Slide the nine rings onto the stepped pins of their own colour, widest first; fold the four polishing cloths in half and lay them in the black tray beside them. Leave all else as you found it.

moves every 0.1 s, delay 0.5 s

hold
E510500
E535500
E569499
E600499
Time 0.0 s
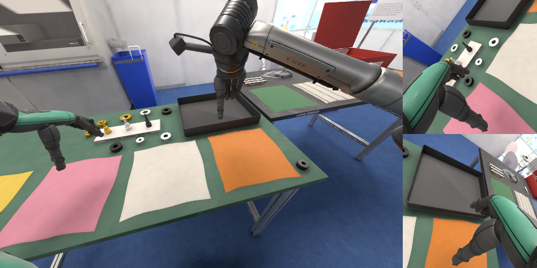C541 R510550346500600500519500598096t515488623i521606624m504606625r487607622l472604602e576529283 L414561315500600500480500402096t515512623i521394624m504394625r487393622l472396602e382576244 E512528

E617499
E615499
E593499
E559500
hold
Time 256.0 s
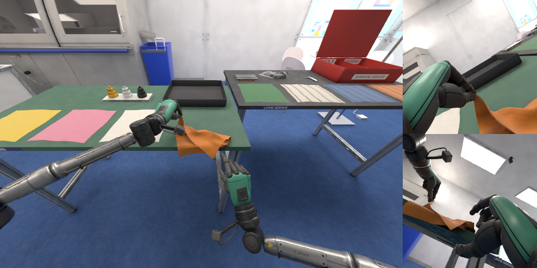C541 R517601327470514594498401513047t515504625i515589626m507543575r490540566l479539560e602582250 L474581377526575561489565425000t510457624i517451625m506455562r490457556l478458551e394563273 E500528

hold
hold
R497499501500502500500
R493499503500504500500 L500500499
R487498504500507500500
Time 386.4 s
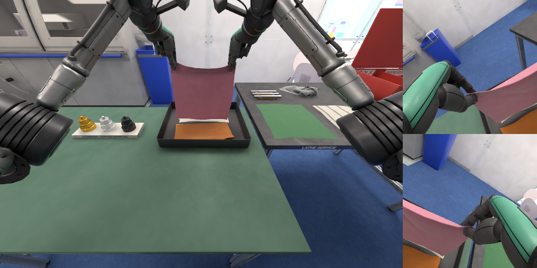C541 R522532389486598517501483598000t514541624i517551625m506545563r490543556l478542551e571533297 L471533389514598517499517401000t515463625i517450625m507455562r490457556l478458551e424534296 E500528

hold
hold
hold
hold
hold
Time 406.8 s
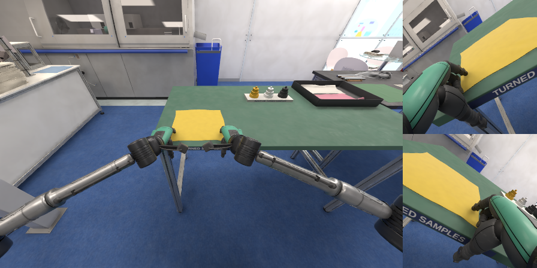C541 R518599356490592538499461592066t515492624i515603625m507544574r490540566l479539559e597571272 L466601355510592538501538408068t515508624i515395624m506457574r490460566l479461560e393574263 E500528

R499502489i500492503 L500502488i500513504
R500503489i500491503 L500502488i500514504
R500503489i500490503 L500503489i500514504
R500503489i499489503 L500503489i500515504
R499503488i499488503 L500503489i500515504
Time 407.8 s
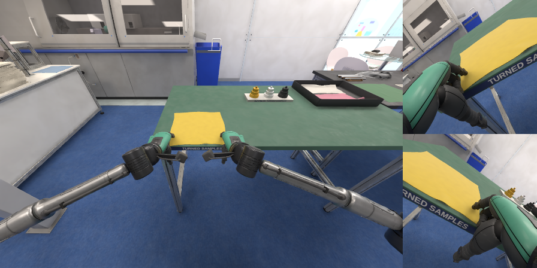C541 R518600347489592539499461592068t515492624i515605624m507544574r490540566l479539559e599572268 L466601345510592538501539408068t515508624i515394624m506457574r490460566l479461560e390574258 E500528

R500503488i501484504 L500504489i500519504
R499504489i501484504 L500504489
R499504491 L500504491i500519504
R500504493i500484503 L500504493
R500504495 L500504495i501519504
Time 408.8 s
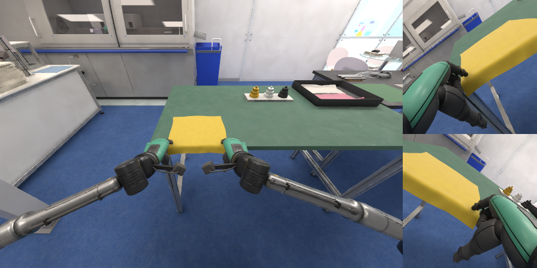C541 R518600339490592539499461592066t515492624i515602625m507544574r490540566l479539559e602573264 L466601337510592539501539408066t515508624i515397625m506457574r490460566l479461560e387574253 E500528

R500487498i500496501 L500486497498500500500i500501500
R500488498501500500500t500504500i499500500 L500487498501500500500t500495500i500497499
R500493498505500501500t500504500i500503499 L500493499505500500500t500496500
R500498497508500501500i500498500 L500498498508500500500i500505501
R500499497511499500500t500508501i500491501m500500498r500500498l500500498 L500500497511501499500t500492501i500513502m501500498r500499498l500499498
R500502498515499500500t500501500i500496500m499500500r500500501l500499500 L500502498515501499500t500499500i500506500m501500500r500499500l501500500
R500504499517500500500i500501500m500500501r500500501l500500501 L500504500517501499500i500502499m500500501r500500501
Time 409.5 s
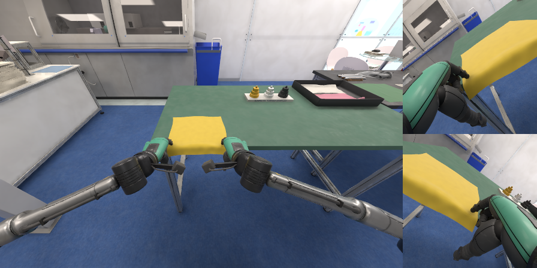C541 R518596338490592538499462592058t515497625i515597626m507544574r490540566l479539559e602572265 L466597337510592538501538408060t515504624i515401626m506457574r490460566l479461560e387573254 E500528

R500505501517500500500t500505500i500497500m500499500r499500500l500500501e501507489 L500506501517501499500t500498500i500499500m500500501r500500501l500500501
R500506501518499500500t500499499i500500499m500500501r499500500e501507490 L500506502518501499500t500490500i500509501m500500498r500500498l500500498
R500506501518499501500t500503500i500497500m500500499r500500499e500508490 L500506502518501500500t500501500i500501500m500499500r500501500l499500500
R500507501518499501500t500496499i500502499m500500501r501500500 L500507502518502500500i500498499m500500501r500500501l500500501
R500506501518499500500 L500506502518502499500l500500501e504508493
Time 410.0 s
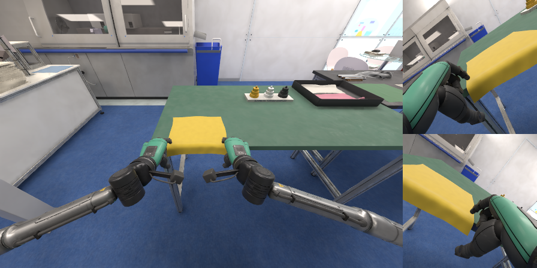C541 R518596338488582556499444583051t515502625i515593626m506544573r490540566l479539559e604575259 L466597336511582556500556417051t515498625i515408626m507457573r490459565l479461559e385575247 E500528

R500507501518499500500t500497500 L500507501518501499500
R499506501517499500500 L500506502518501499500
R499506502517499501500 L500506503518501499500
R500506502518499501500 L500506502518501499500
R500506502518500500500 L500506502518502499500
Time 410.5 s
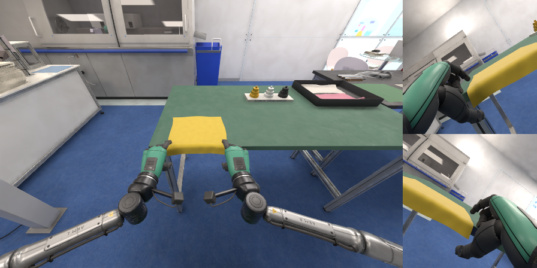C541 R518597339487560579499420560051t515502624i515592626m506543574r490540566l479539560e603579255 L466599338514560579499579439051t515498625i515408626m506457574r490460566l478461560e387580241 E500528

R500506502518500500500 L500506503518502500500
R499506502517499501500 L500506503517501500500
R499505502515499500500 L500505503515501499500
R500504501512499500500 L501504502512501499500
R500503501508499500500 L500503501508501500500
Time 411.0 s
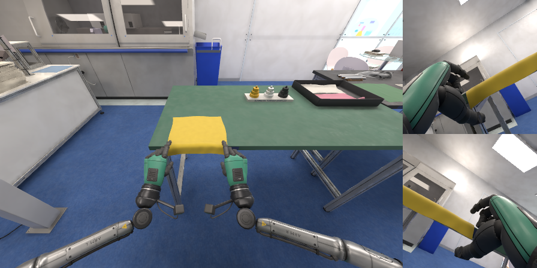C541 R518599341485532594499405532053t515500624i515593625m506543575r491540566l479539560e598584254 L466601340516532594500595468053t515500625i515406625m506457575r490460566l478461560e392585241 E500528

R500502501505500500500 L500502501505501500500
R500500500503500500500 L500501501503500500500
R500500500 L500500500
hold
hold
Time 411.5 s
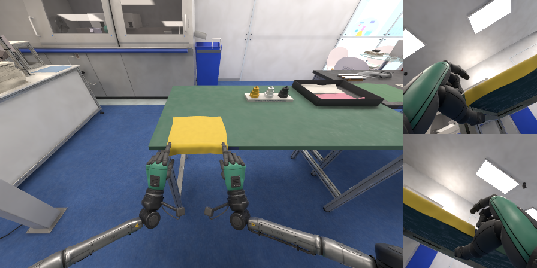C541 R517601342484505599500400505053t515500624i515593625m506543575r491540566l479539560e592588256 L466603341518505598500600495053t515500625i515406625m506457575r490460566l478461560e398589245 E500528

hold
hold
hold
L499501500
hold
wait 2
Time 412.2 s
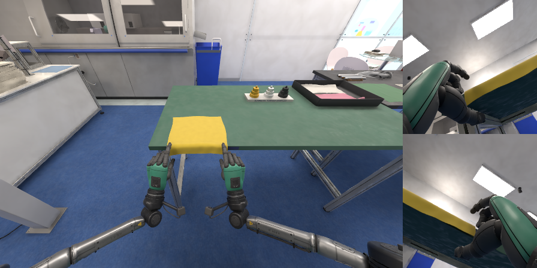C541 R517602342483502599500400502053t515500624i515593625m506543575r491540566l479539560e591588257 L466603342519502598500600498053t515500625i515406625m506457575r490460566l478461560e399590246 E500528

R500497504t500505500i500494500 L500498505t500496500i500506500
R500494508 L500496510
R500492510i500494500 L500494512i500506500
R500493509t500504500i500494500 L500493510t500497500i500506500
R500494505t500504500i500494500 L501492506t500497500i500506500
R500495501t500504500i500494500e502496503 L501492501t500497500i500505500
R501496497t500504500i500494500 L500494497t500497500i500505500
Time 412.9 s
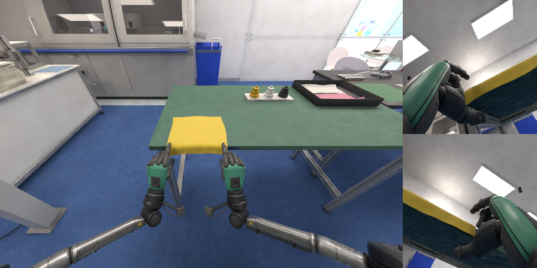C541 R517600344484501599500400501048t515503624i515589625m506543575r491540566l479539560e591588258 L466603344519502598500600498048t515497625i515411625m506457575r490460566l478461560e400590247 E500528

R501497495t500504500i500495500 L499497494t500497500i500505500
R500499494t500504500i500495500 L499498493t500497500i500505500
R499499494t500504500i500495500 L500498493t500497500i500505500
R500498495t500504500i500496500 L500497493t500497500i500505500
R500497496t500504500i500495500 L500496493t500496500i500505500
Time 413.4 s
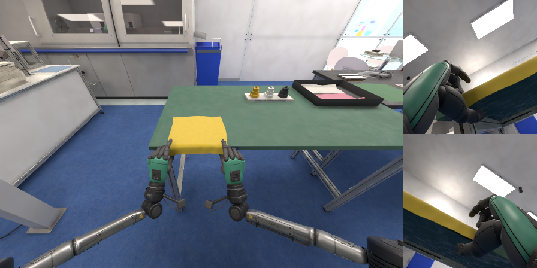C541 R517598346483502599500400502039t515508624i515581625m506543575r491540566l479539560e591587259 L466600346519502598500600498041t515494625i515418625m506457575r490460566l478461560e399589248 E500528

R500496497t500504500i500496500 L500495494t500496500i500505500
R500496498t500505500i500496500 L500495495t500496500i500504500
R500498499t500505500i500496500 L500497496t500495500i500505500
R500500499t500505500i500496500 L500498497t500495500i500504500
Rt500505500i500496500 Lt500495500i500505500
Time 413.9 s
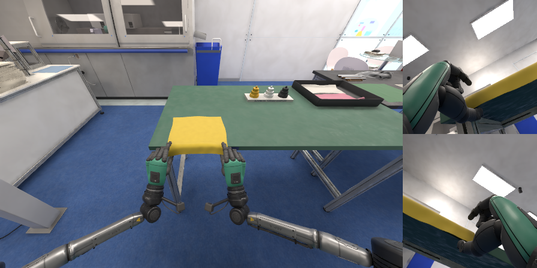C541 R518597343484502599500400502029t515514624i515573625m506543575r491540566l479539560e593586258 L466598343519502598500600498032t515489625i515426625m506457574r490460566l478461560e397588246 E500528

Rt500505500i500496500 L500500500t500495500i500505500
Rt500505500i500496500 Lt500495500i500505500
Rt500505500i500496500 Lt500494500i500505500
Rt500505500i500496500 Lt500494500i500505500
Rt500505500i500495500 Lt499494500i500505500
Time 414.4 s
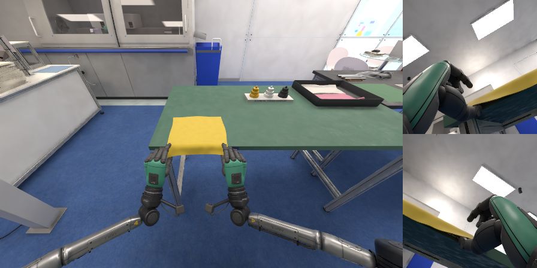C541 R518596343483502599500400502019t515521624i515568625m506543575r491540566l479539560e593586258 L466597341519502598500600498022t515482625i515433625m506457574r490460566l478461560e396588245 E500528

Rt499505500i500495500 Lt499494500i500505500
Rt500505500i501495500 Lt500494500i501505500
Rt500505500i501495500 Lt500494500i501505500
Rt500505500i501495500 Lt500494500i501506500
Rt500505500i500495500 Lt500494500i501505500
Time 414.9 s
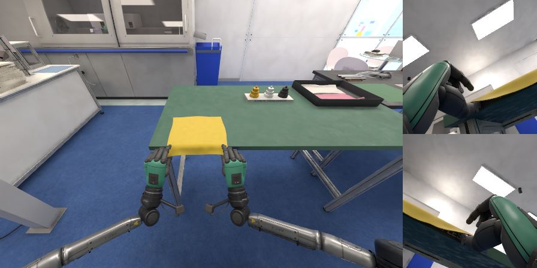C541 R518596343483502599500400502009t515529625i515562625m506543575r491540566l479539560e593586258 L466597341519502598500600498011t515474625i516440626m506457575r490460566l478461560e396588245 E500528

Rt500505500i500495500 Lt500494500i501506499
Rt500505500i501495499 Lt500494499i500505498
Rt500505500i501494499 Lt500493499
Rt500507499 Lt500494499i500502499
Rt500508499 Lt501488497i502509497m500500499r500500499l501500499
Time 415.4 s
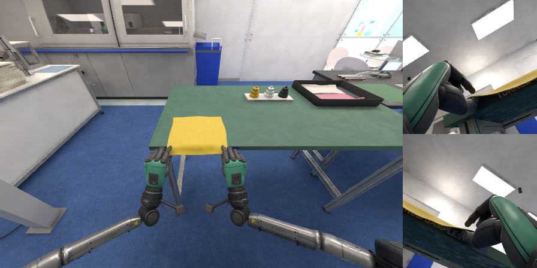C541 R517596343483502599500400502000t515536625i516554626m506543575r491540566l479539560e593586258 L466597341519502598500600498000t515465625i517448626m506457575r490460566l478461560e396588245 E500528

Rt500505498i500497499 Lt502481494i503516494m500500497r500500497l501500497
Rt501511496i502490497m500500498r500500499l500500499 Lt502477492i503520491
Rt501517493i503483493m500500497r500500497l500500497 Li503520491m500500497r500500497
Rt502520492i504480492m500500497l501500497 Lm500500497r500500497l501500497
Ri503481492m500500497r500500497 Li503520491m500500497
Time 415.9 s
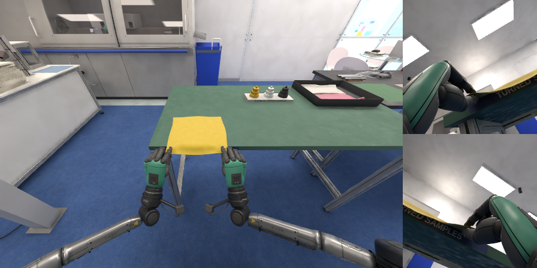C541 R517596343483502599500400502000t515539625i517553626m506543575r491540566l479539560e593586258 L466597341519502598500600498000t515464626i517450625m506457574r490460566l478461560e396588245 E500528

Rm500500497r499500497l501501498 Lm500500497r500500497
Rm500500497l500500498 Lm500500497r500500497l500500498
Rm500500497r500500497l500500498 Lm500500497l500500498
R500498500m500500497r500501497l500500498 L500498501m500500497r500499497
R500494501m500500497l500501498 L500494501m500500497l500499498
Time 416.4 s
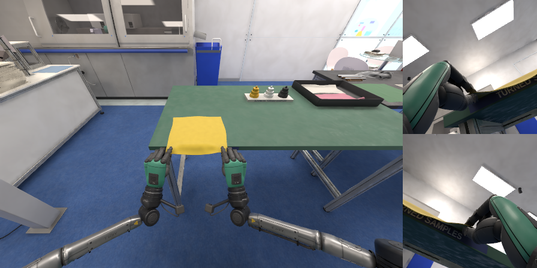C541 R517596343483502599500400502000t516541625i516552626m506543572r491540563l479539557e593586258 L466597341519502598500600498000t515462625i518450625m506457570r490460562l479461556e396588245 E500528

R500488503m500500497r500501497l500501498 L500488502
R500482504m500500497l500501498 L500482504m500499498r500499499
R501476506498501500500m500501498r500501498 L500476506498500500500l500499499
R501471508493501501500m500501498l500501499 L500470509493500500500r499499499
R501468511489501501500m500501499r499501499l500501499 L500467511489500500500m500499499r499499499l500499500
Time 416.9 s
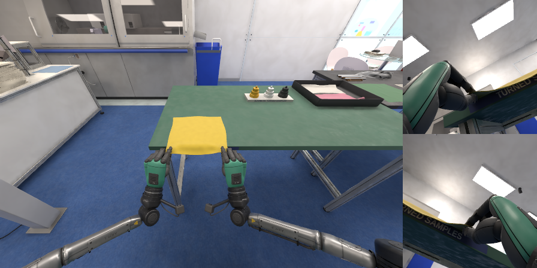C541 R517596343483502599500400502000t516541625i517551626m506543567r490541559l479540554e593586258 L466596341519502598500600498000t515462625i517449625m506457565r490460558l479461553e396588245 E500528

R501467512488500500500m500501499r499502499e512485504 L500467513488499501500r499499499l500499500e488487503
R501467514488500500500e510485507 L500467515487499501500r500499499e491488507
R501468516487501500500r500501500e507487508 L500468518487500500500e494489509
R501469517487501500500t501519493e504487510 L500470519487500500500e496490512
R501468517487500500500 L500470519487499500500e498488516
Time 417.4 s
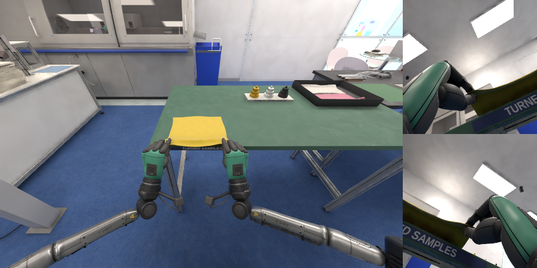C541 R518582347485511598501401511000t516541625i517552626m506544563r490542556l478541551e598582258 L466583345518511598500599489000t515462625i517449625m506455563r490458556l478459551e392583245 E500528

R501468517487500500500 L500469518487499500500
R502468516487501501500 L500468517487500501500
R501468514487501501500 L500468516487500501500
R500467512487501500500e498479520 L499466515487499500500
R500466511487500500500 L499465513487499500500
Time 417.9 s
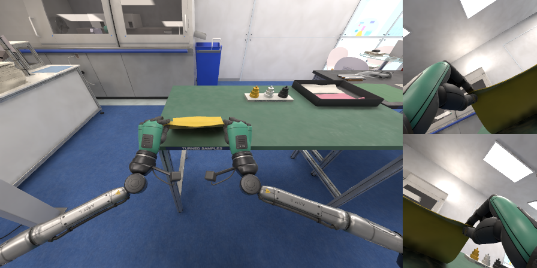C541 R518568354485531594500405531000t516541625i516552626m506545563r490543556l478542551e601574263 L466569354518531593499595468000t514462625i517449625m506455562r490457556l478458551e389577251 E500528

R501465511487500501500 L500465511487500501500
R501466510486501501500 L500466510486500501500e504471525
R501466509486501500500 L500466509486499500500e506471525
R501465509487500500500 L500465508487499500500
R500465508487500500500 L500465508487500500500
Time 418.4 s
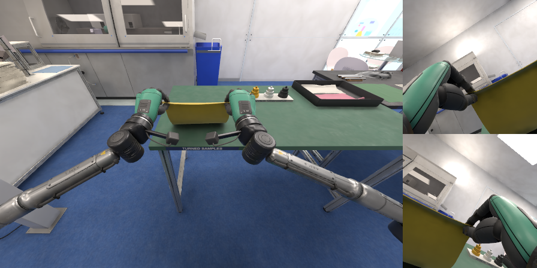C541 R518551362486552584501415553000t516542624i516553626m506545563r490543556l478542551e600565273 L466552362517552584499585447000t514462625i517449625m506455562r490457556l478458551e389567263 E500528

R500468508487501500500e486473518 L500466508488500501500
R500473507489501500500 L500471507489500501500
R500478505492500500500 L500478505492500500500
R500485503495500500500 L500486503495500500500
R500491502497500501500 L500491501497500500500
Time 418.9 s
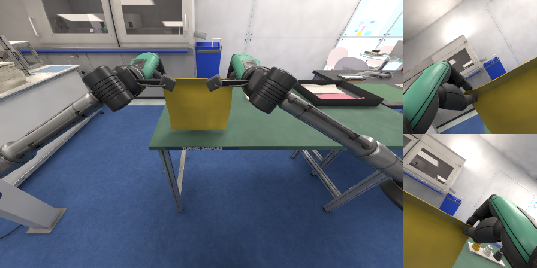C541 R518534366486571569501430571000t516542624i516553626m506545563r490543556l478542551e594552284 L466535367516571569499570428000t514462625i517449625m506455562r490457556l478458551e393553276 E500528

R500496500 L500495500
R500498500500500500500
hold
hold
R500500499 L500500500
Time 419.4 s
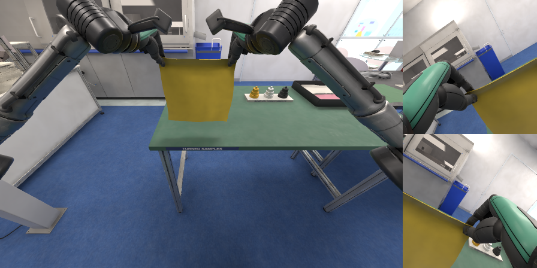C541 R518523369487581557502443582000t516542624i516553626m506545563r490543556l478542551e589544289 L466523370515581557498558418000t514461625i517449625m506455562r490457556l478458551e398545283 E500528

hold
hold
hold
hold
hold
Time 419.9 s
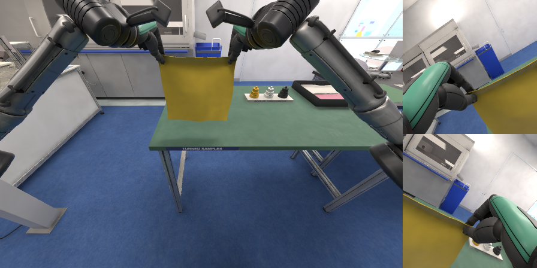C541 R518522369487581557502443582000t516542624i516553626m506545563r490543556l478542551e589544289 L466523370515581557499557418000t514461625i517449625m506455562r490457556l478458551e399545283 E500528

hold
hold
hold
hold
hold
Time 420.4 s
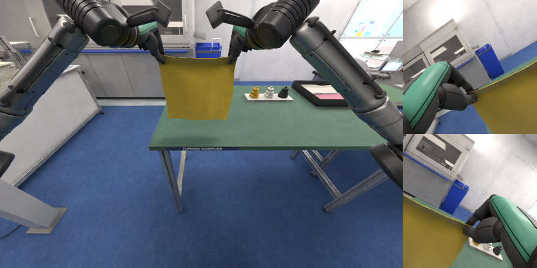C541 R518522369487581557502443582000t516542624i516553626m506545563r490543556l478542551e589544289 L466523370515581557499557418000t514461625i517449625m506455562r490457556l478458551e399545283 E500528

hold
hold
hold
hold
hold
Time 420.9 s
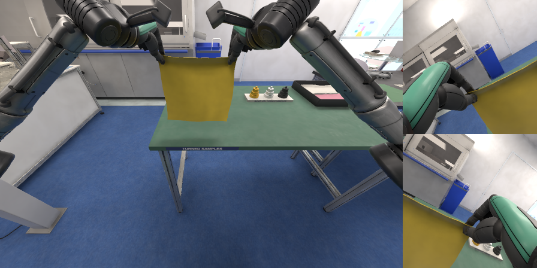C541 R518522369487581557502443582000t516542624i516553626m506545563r490543556l478542551e589544289 L466523370515581557499557418000t514461625i517449625m506455562r490457556l478458551e399545283 E500528

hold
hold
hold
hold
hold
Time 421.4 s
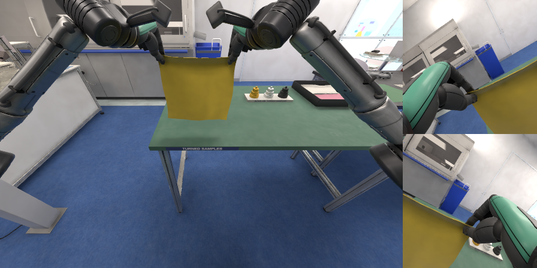C541 R518522369487581557502443582000t516542624i516553626m506545563r490543556l478542551e589544289 L466523370515581557499557418000t514461625i517449625m506455562r490457556l478458551e399545283 E500528

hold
B501498500
B502493500
B504488500
B507484500
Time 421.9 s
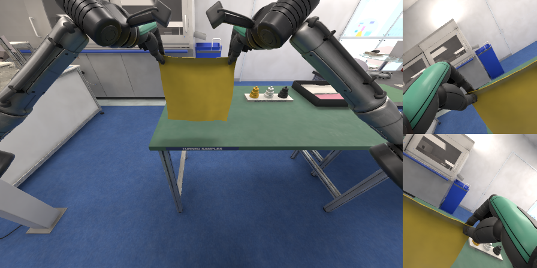C541 R518522369487581557502443582000t516542624i516553626m506545563r490543556l478542551e589544289 L466523370515581557499557418000t514461625i517449625m506455562r490457556l478458551e399545283 E500528

B509479500
B510474500
B511469500
B513465499
B515461500
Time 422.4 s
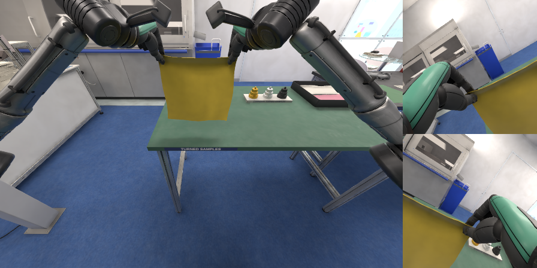C541 R518522369487581557502442582000t516542624i516553626m506545563r490543556l478542551e590544290 L466523370515581557499558418000t514461625i517449625m506455562r490457556l478458551e400545284 E500528

B517457500
B518453500
B519449499
B521446499
B522443500
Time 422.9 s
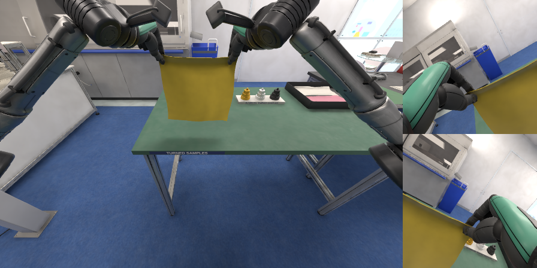C541 R518522369487581557502442582000t516542624i516553626m506545563r490543556l478542551e591544290 L466523370515581557499558418000t514461625i517449625m506455562r490457556l478458551e401545284 E500528

B523440500
B524437500
B525436500
B525434500
B526432499
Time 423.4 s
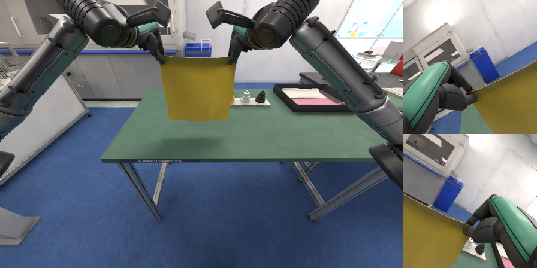C541 R518522369487581557502442582000t516542624i516553626m506545563r490543556l478542551e592544291 L466523370515581557499558418000t514461625i517449625m506455562r490457556l478458551e402545285 E500528

B526430499
B527430500
B527429500
B527429499
B527430499
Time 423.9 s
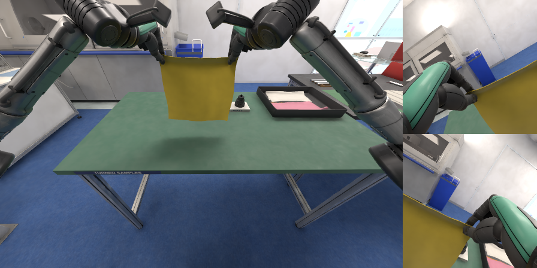C541 R518522369487581557502443582000t516542624i516553626m506545563r490543556l478542551e593544291 L466523370515581557499557418000t514461625i517449625m506455562r490457556l478458551e403545285 E500528

B527430500
B527430500
B526432500
B525434499
B525435499
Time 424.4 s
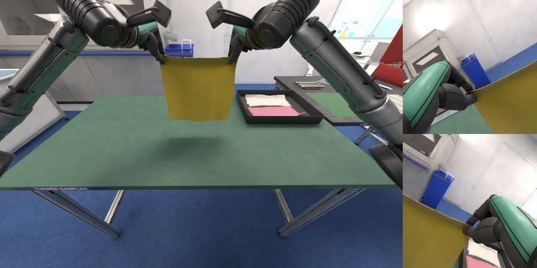C541 R518522369487581557502443582000t516542624i516553626m506545563r490543556l478542551e592544291 L466523370515581557499557418000t514461625i517449625m506455562r490457556l478458551e402545285 E500528

B524437500
B523440500
B522443500
B521446500
B519449500
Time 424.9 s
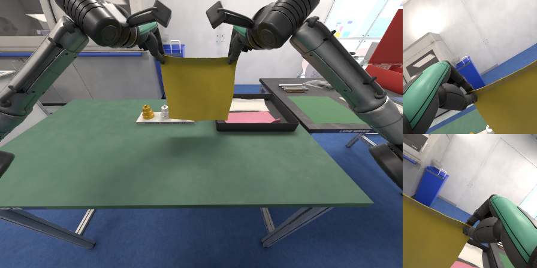C541 R518522369487581557502443582000t516542624i516553626m506545563r490543556l478542551e592544290 L466523370515581557498557418000t514461625i517449625m506455562r490457556l478458551e402545284 E500528

B518453499
B517457499
B515461500
B513464500
B512469500
